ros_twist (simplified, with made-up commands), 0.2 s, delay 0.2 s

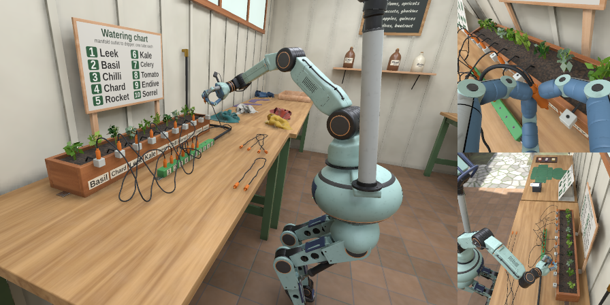R 647 -108 222, 54 77 -34, 40 -59 -70, 6, tips 0 -10 131, 11 8 133, -9 -1 131. Base. Camera 59 1074 418, 32 -88 -35, -93 -36 6

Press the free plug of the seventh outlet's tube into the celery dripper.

twist: {linear: {x: 0.027, y: -0.002, z: -0.095}, angular: {x: 0.27, y: 0.04, z: 0.00}}
gripper: {position: 0.000}
thumb: {thumb_x: 0.000, thumb_y: 0.000, thumb_z: 0.000}
index: {index_x: 0.000, index_y: 0.000, index_z: 0.000}
middle: {middle_x: 0.000, middle_y: 0.000, middle_z: 0.000}
cmd_vel: {linear: {x: 0.000, y: 0.000}, angular: {z: 0.00}}
